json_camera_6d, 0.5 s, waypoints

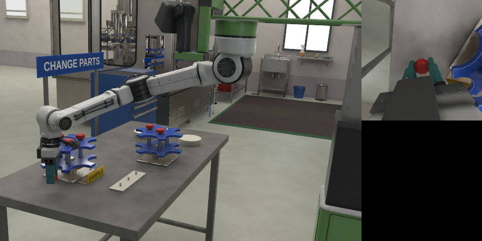R -462 206 1328, -6 97 24, -12 -24 96, 33. Base. Camera 604, 5 -97 -24
{"arm": {"position": [-0.462, 0.206, 1.328], "rotation": [-0.992, -0.026, -0.126, -0.116, -0.243, 0.963], "gripper": 0.033}, "base": [0.000, 0.000, 0.000]}

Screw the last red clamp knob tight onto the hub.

{"arm": {"position": [-0.419, 0.073, 1.335], "rotation": [-0.778, 0.114, -0.617, -0.626, -0.214, 0.750], "gripper": 0.000}, "base": [0.000, 0.000, 0.000]}
